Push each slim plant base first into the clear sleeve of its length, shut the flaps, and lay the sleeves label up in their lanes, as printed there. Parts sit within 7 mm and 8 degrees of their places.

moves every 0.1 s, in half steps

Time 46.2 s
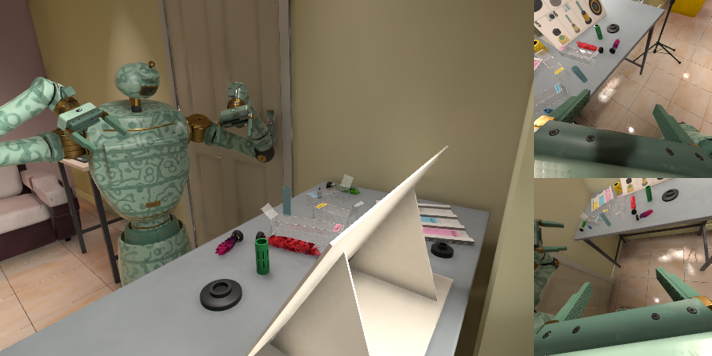C518 R384533462575566494470526408110e290536435 L469543498495570429405520526110e494568564

R499498502 L499498502
L494500495
L485500483e503492492
R500500500 L469502465e505480484
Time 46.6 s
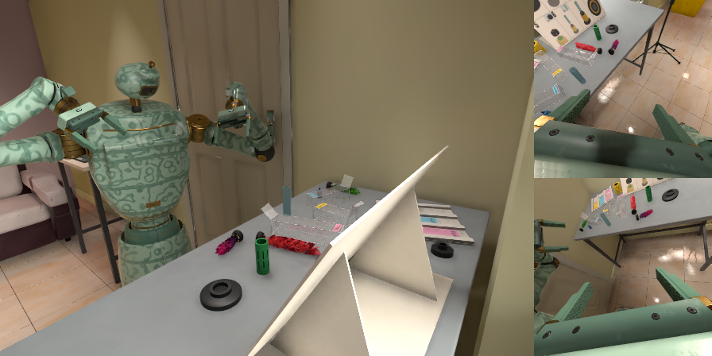C518 R384533462575566494470526408110e290536435 L466543496495570429405520526110e494567563

L452502448e502478458
L440502433
L434504426
L434504426
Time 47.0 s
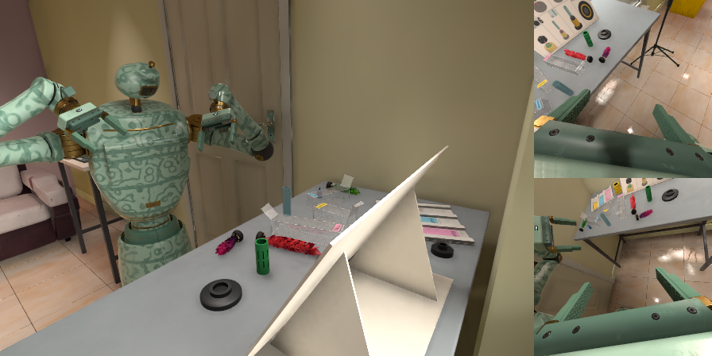C518 R384533462575566494470526408110e290536435 L453544481496571429405520526110e493562549

L436504430e465498412
L447502444e465502427
L464500462
L482500481
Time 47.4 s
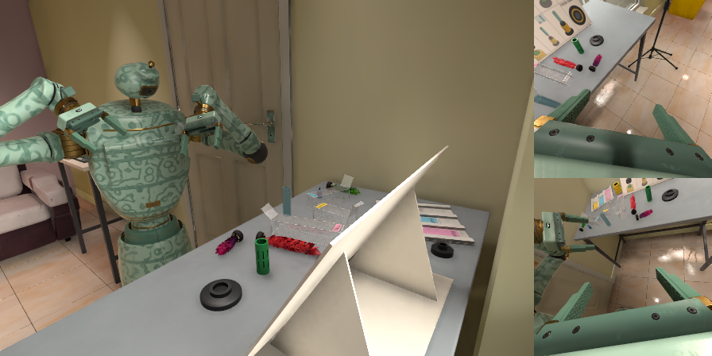C518 R384533462575566494470526408110e290536435 L444545470496570429405520526110e487561535

L492500494
hold
hold
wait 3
L500496503
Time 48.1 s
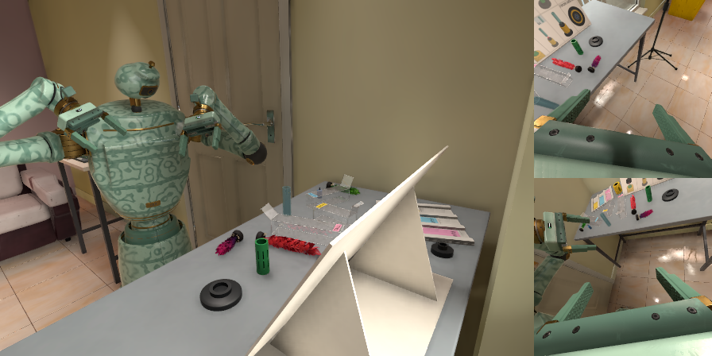C518 R384533462575566494470526408110e290536435 L443545470495570429405520526110e486562533

hold
L499498502
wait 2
R499498502 L499498502
R498488503e499490504 L498486503e514470521
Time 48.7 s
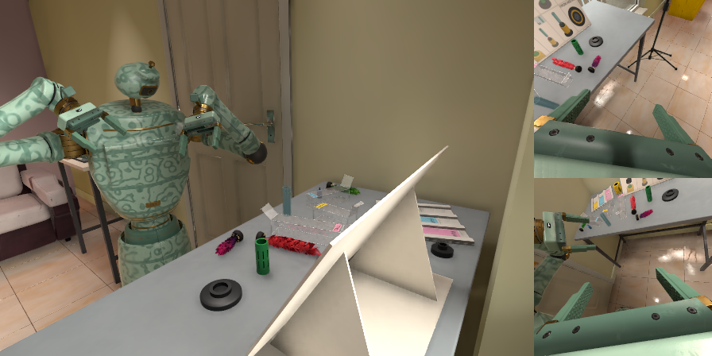C518 R384533462575566494470526408110e290536435 L443544470495570429405520526110e486561533

R496472505498500499500e497476508 L499470504e524436541
R497456508e496462512 L499454507497500500500e520418549
R498448506e499456512 L498446506e514412544
R499450502e499458512 L499448502e507420536
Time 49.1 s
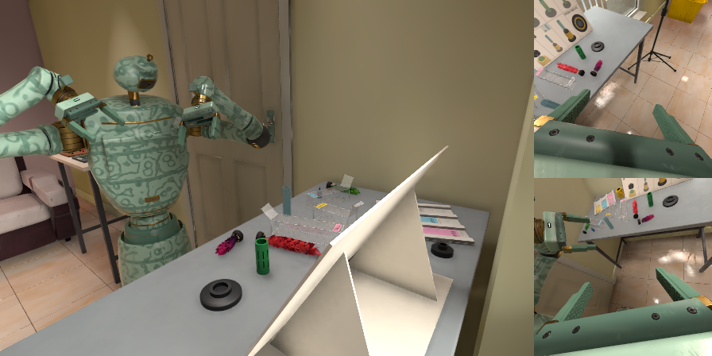C518 R383524463575565494470526408110e289529437 L443535471496570428406520526110e490544542

R498458499e495462514 L500458500500500500500e501436528
R500462500e493464512 L500462500e496448525
R500458500e495460514 L500456500e496442525
R500458500e495460514 L502458501e496442525
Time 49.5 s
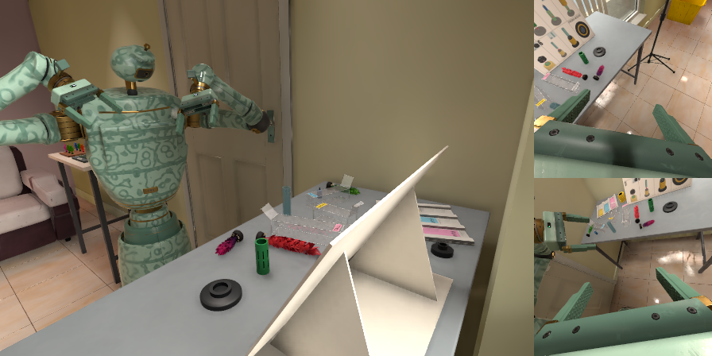C518 R383515463575566494470526408110e288520440 L443526470496570428405520526110e490530548

R500460500e493460512 L499460502e496444525
R501462498e493462512 L500464500e497446523
R501468498e493468512 L501470498e497452523
R501484498502500501500e493480509 L501484498502500501500e497464520
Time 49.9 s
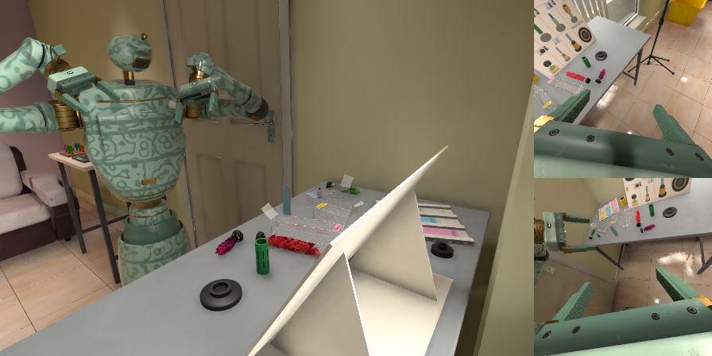C518 R383507463575565494470526408110e287512443 L443518470496570428406520526110e489518553

L501498498e500482513
hold
hold
hold
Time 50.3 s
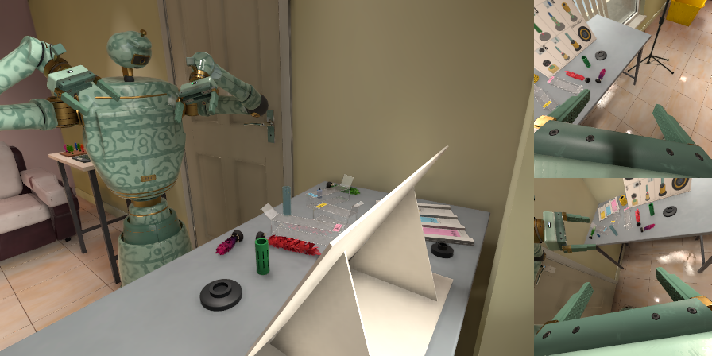C518 R384507462575566495470526408110e286511443 L443519470495570429405520526110e489516555

hold
R499498502
B501499501
B503499502
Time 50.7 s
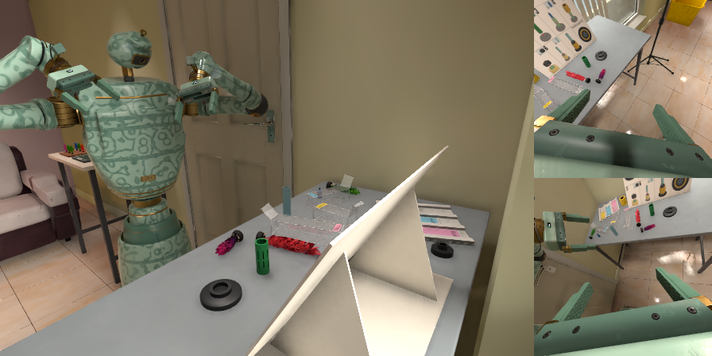C518 R384506462575566494470526408110e286511443 L443518470495570429405520526110e489516555

B505498503
B506497505
B507497506
L499498502 B509496507
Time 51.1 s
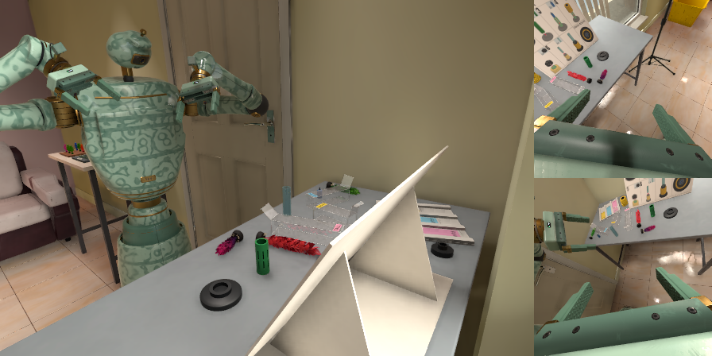C518 R385506460575566496471526408110e289511439 L445518468496570429405520524110e490516554

B511495508
B512495509
B513495509
B514494510
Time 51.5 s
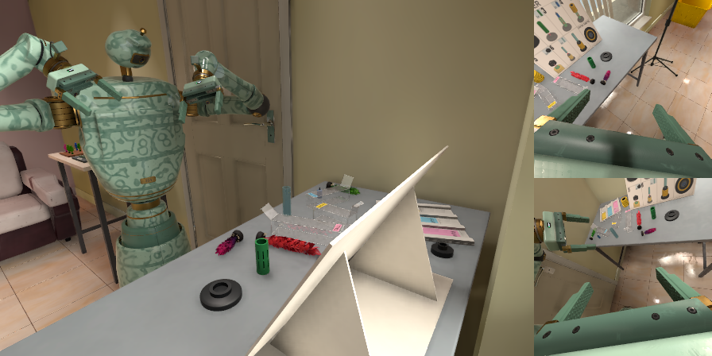C518 R389506455575566497474526407110e293511432 L448518465498570429404520522110e491516552

B516493512
B517492513
B518492514
B519492515
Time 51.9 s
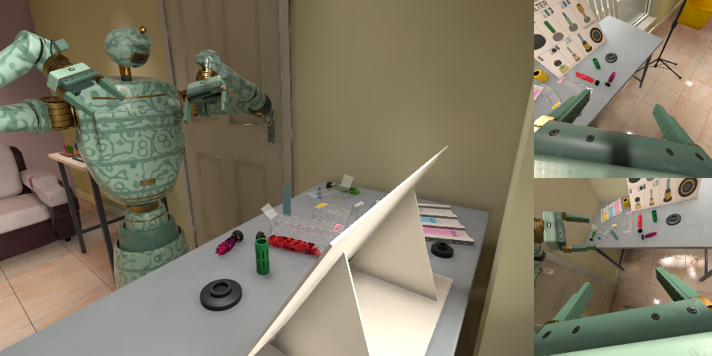C518 R395506449575566500478526406110e299511422 L453518461501570429404520518110e493516549

B521491515
B522491516
B522491517
B523490517
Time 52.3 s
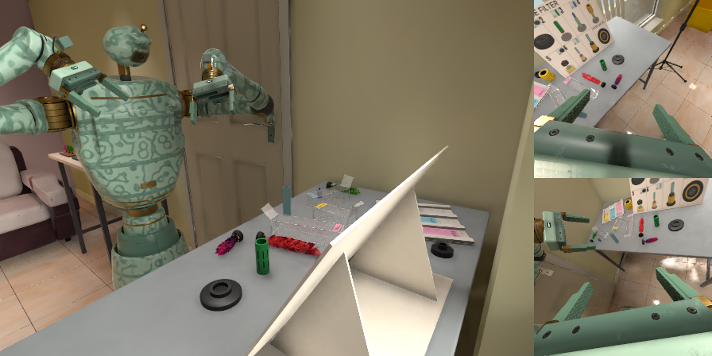C518 R402507441575566504482526405110e309511410 L460518456505570429403520513110e495516546

B524490518
B525490518
B525489519
B526489519
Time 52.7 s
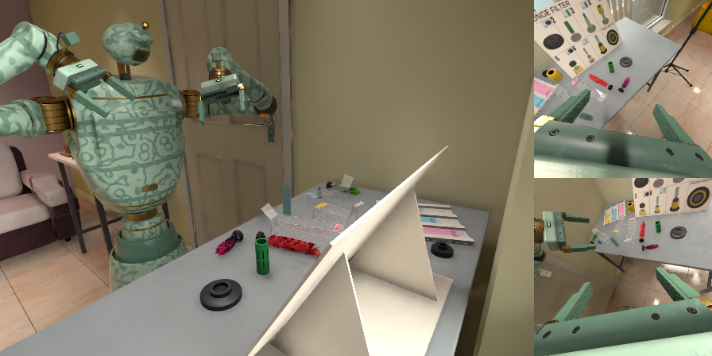C518 R412506432575566508488526404110e320511396 L469518451508570429402520508110e498516543

B526489520
B527488520
B527488520
B527489520
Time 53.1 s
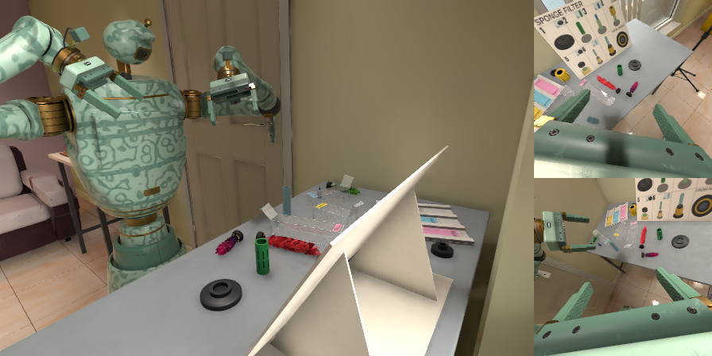C518 R422506424574566513493526404110e332511381 L478518445513570430402520502110e502516539

B527489520
B528488521
B527488520
B527489520
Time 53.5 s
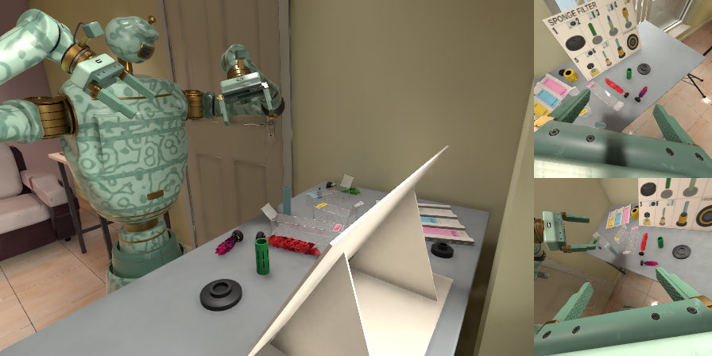C518 R433506415573566518499526403110e346511368 L488518441517570431402520496110e505516536

B527489520
B527489520
B526489519
B526489519
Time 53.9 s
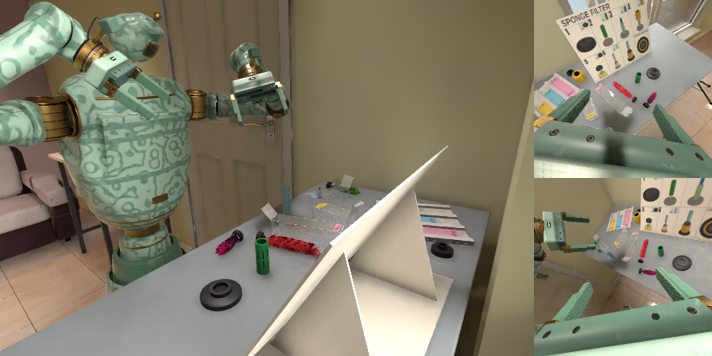C518 R445506408572566522505526404110e361511355 L497518437521570432403520490110e509516533

B525489519
B524489519
B523490518
B523490517
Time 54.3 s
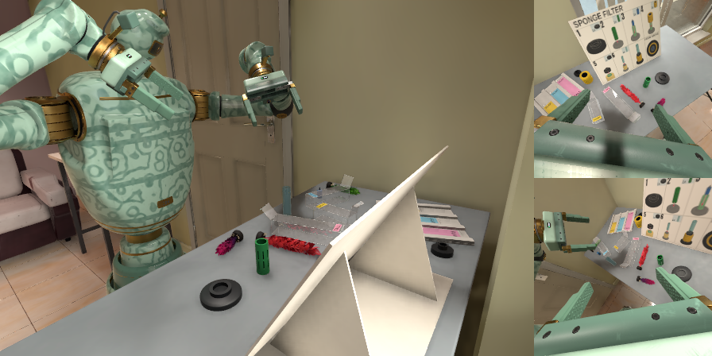C518 R455506402571566526511526404110e375511345 L506518434525570433403520484110e513516530

B523491516
B521491515
B520491515
B519492514
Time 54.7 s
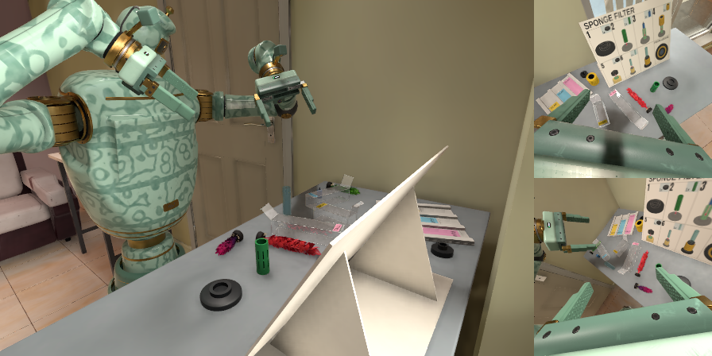C518 R465506397569566529515526405110e387511336 L515518431528570435404520480110e517516528

B518493513
B516493513
B515493512
B514494510
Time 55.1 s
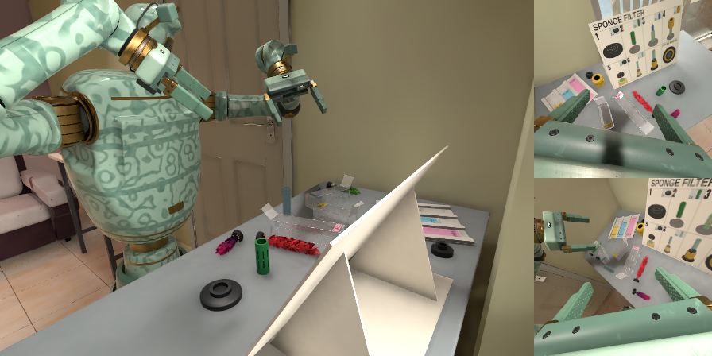C518 R473506394568566532519526405110e398511329 L521518430531570436405520476110e519516526

B513494509
B512495509
B510496508
B508496506
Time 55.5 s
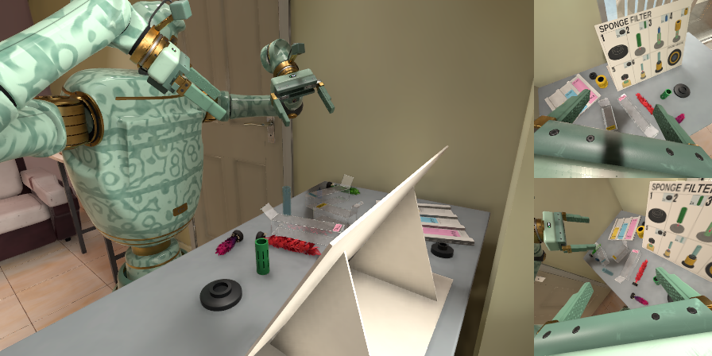C518 R479506391567566534522526406110e405511325 L526518429533570437406520473110e521516525

B507497505
B506498504
B504498503
B502499502
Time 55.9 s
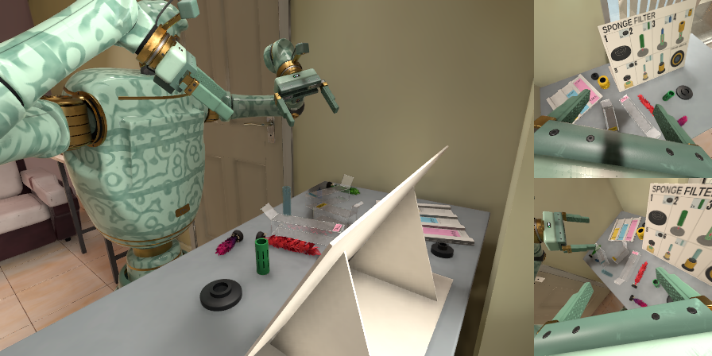C518 R481506390567566535523526406110e409511323 L528518428533570437406520472110e522516525

hold
hold
hold
hold
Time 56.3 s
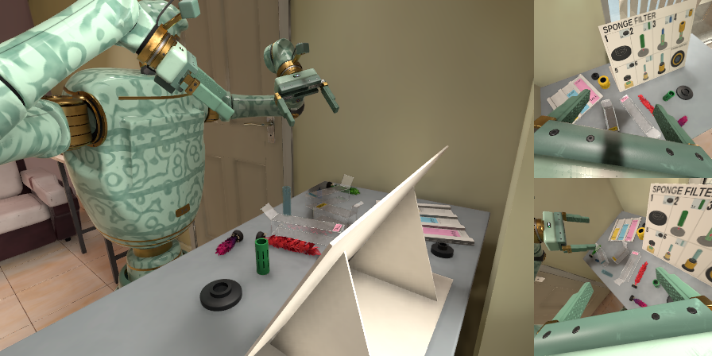C518 R481506390567566535523526406110e409511323 L528518428533570437406520472110e522516525

R497498500500496497460 L498498499497498500460
R494498498499492494460 L501498498494498501460
R490500497497484490460 L502498497489494501476
R486502499495478486475 L504498495483492502500
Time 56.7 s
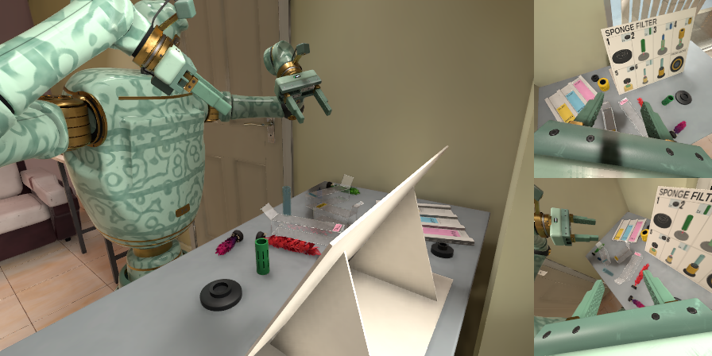C518 R480506390567563540533523408054e406513322 L528518428535566434407517468065e522518525

R483506502497474485500 L508502496480488502500
R480512502497470485500 L514508498480484502500
R478526506495468486500 L520524503482482504500
R477540510495466491500 L525540507485480506500
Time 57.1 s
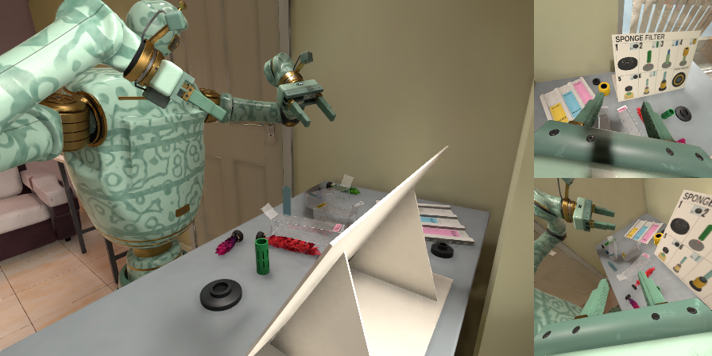C518 R475511391563557553555516418052e397519322 L532522428541558430411509455065e520524528

R477556513492466494500 L526558512494478508500
R479570511490468497500 L525572514501480508500
R480586512490470500500 L520578513505484509500
R483594512489472501500 L516580515507486511500
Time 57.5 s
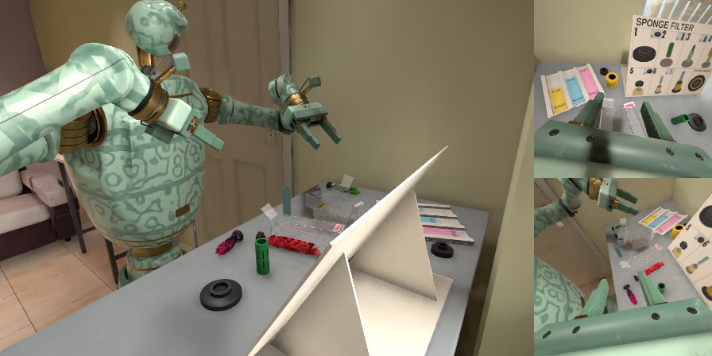C518 R471528394550560562573509433052e390525322 L537538430546562436418503443065e518532532

R484598511486474502500 L513580515510488510500
R487600510486476502500 L511580511510490510500
R491598508488480503500 L510580510508492509500
R492598507488484503500 L507582511508492509500e486536502
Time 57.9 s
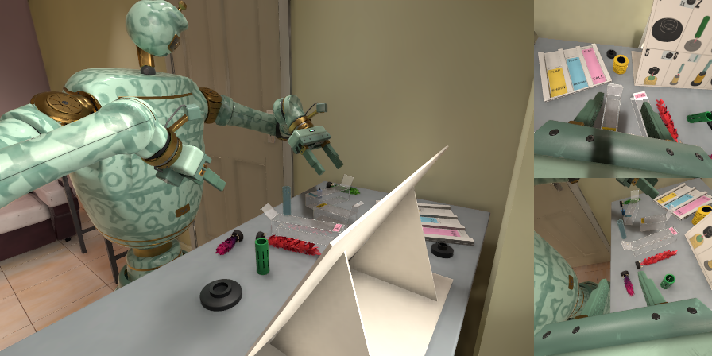C518 R469550396538567564584504445052e388531324 L540556433546569444422501437065e515538533

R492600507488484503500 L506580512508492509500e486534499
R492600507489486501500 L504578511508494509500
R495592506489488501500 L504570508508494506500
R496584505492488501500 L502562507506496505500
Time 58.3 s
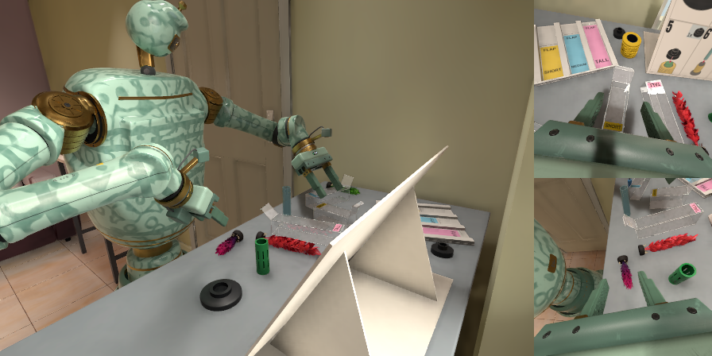C518 R468571397531572562589501455052e388537326 L541572434544575451425500433065e512545533

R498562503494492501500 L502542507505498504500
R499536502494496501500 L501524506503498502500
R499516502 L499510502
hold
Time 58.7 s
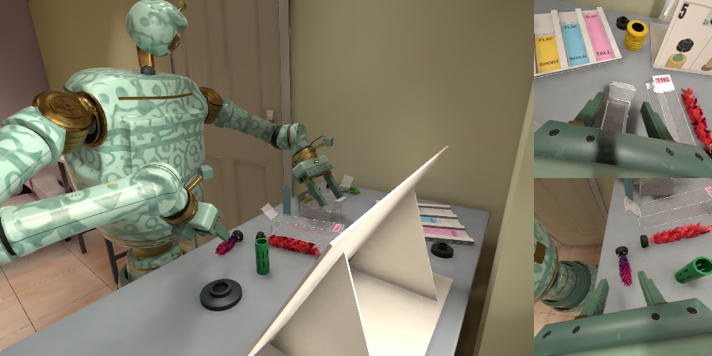C518 R468579398528574561591500458052e389541327 L541577435544576452426500433065e511547533

hold
hold
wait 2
L500502500503500502497
L502508501505502506500
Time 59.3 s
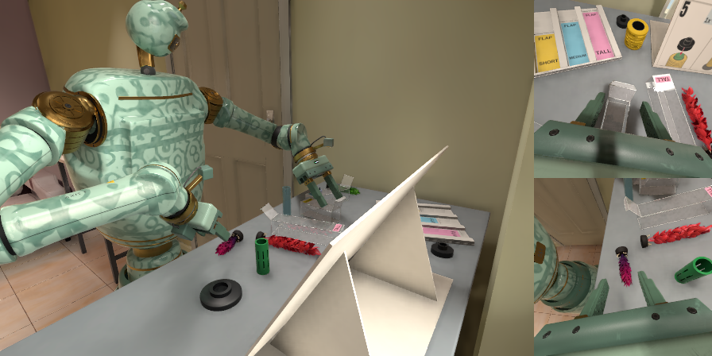C518 R468579398529574561590500457052e389541327 L541578435542578454426500433062e511547533

L503518502510502510500
L505526504513504513496
L504532505511504509500
L502536504508502506500
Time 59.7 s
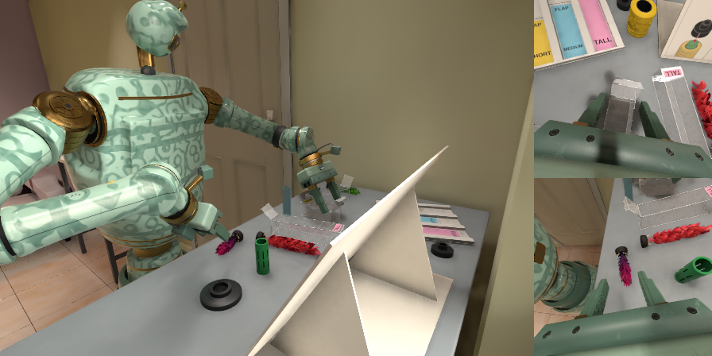C518 R468579398529574561590500457052e389541327 L542584436535584459424500435058e512547530

L499532502
L497524500
L499512502
hold
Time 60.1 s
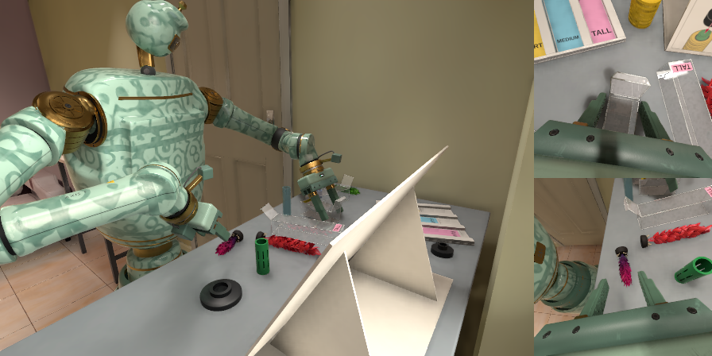C518 R468579398529574561590500457052e389541327 L542589436534585460424500435058e512548530

hold
L500500500500500500484
hold
hold
hold
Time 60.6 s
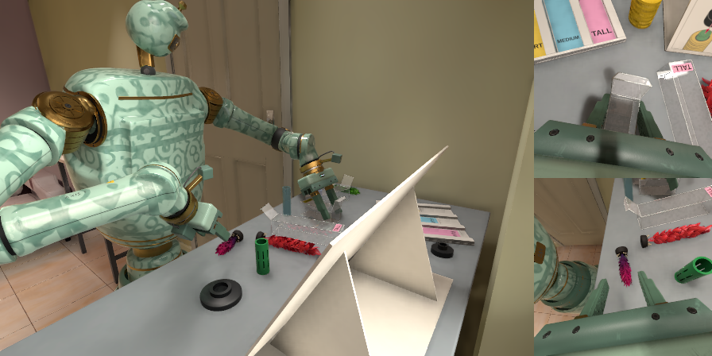C518 R468579398529574561590500457052e389541327 L543589436534585460424500435044e512548530

L501498498
L509498489
L520496478
L534496463
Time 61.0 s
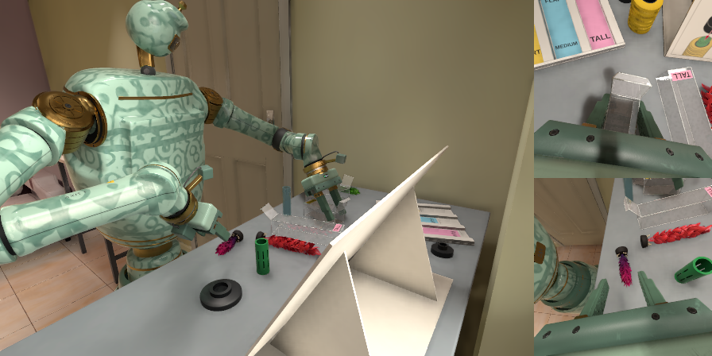C518 R468579398529574561590500457052e389541327 L546588432534585460424500435044e513548527

L543498455
L539500459
L525502471500500500512
L511500486
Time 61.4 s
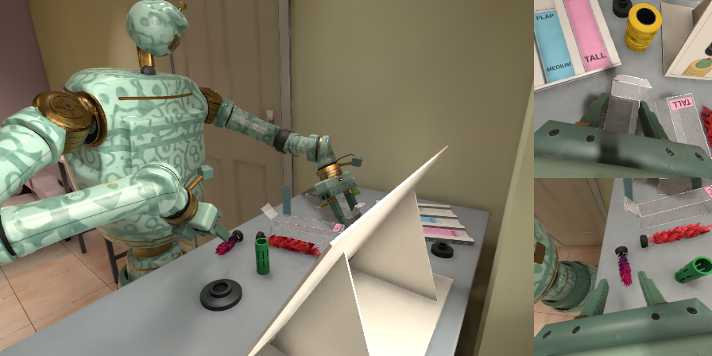C518 R468579398529574561590500457052e389541327 L553589424534585460424500435056e515548517

L504498495
L502498501
L498498503498498499500
L491498511497500498500
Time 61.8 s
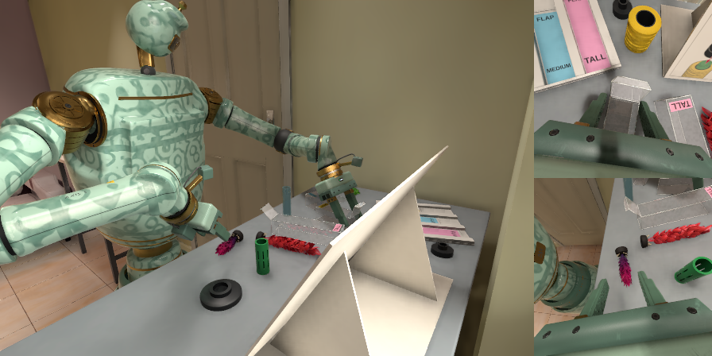C518 R468579398529574561590500457052e389541327 L553588424535585460424500434056e515548517

L482496519495500496500
L470490532495500494500
L462488542493500492500
L469490537494500495500
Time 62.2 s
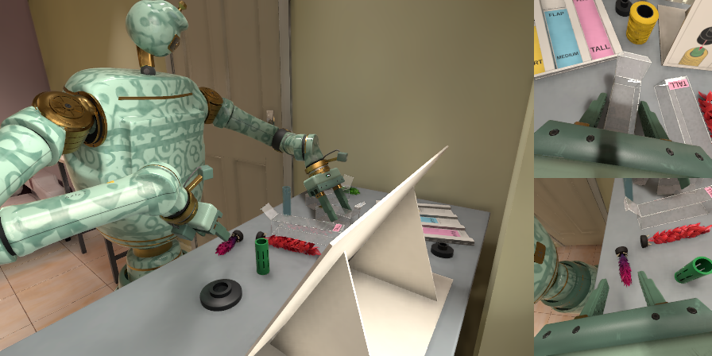C518 R468579398529574561590500457052e389541327 L546587432539581456424500435056e512549526

L479494524495500496500
L489496511
hold
hold
hold
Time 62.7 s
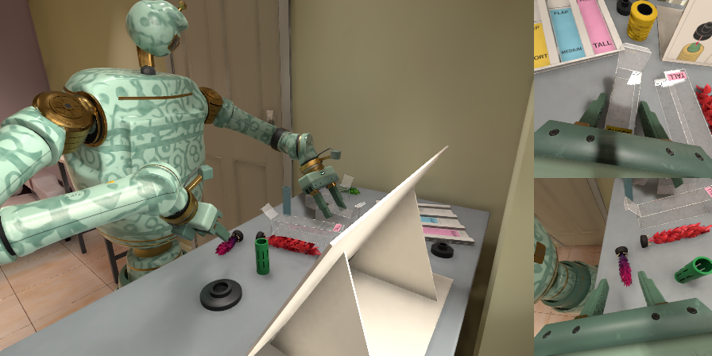C518 R468579398529574561590500457052e389541327 L545586434539580455424500435056e511549531

hold
R502506504500500500497 L499502502500500500497
R505516509 L499504502
R509526512500502500497 L499506502500500500497
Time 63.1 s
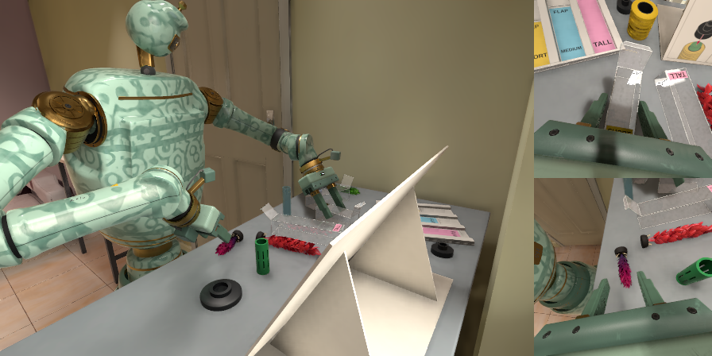C518 R469581399529574561590500457046e390542327 L544587434539580455424500434050e511549531

R507532511 L496506502
R504536508500500500497 L496508502500498500497
R500536503 L496508502
R500530500498500499497 L497506500500498500497
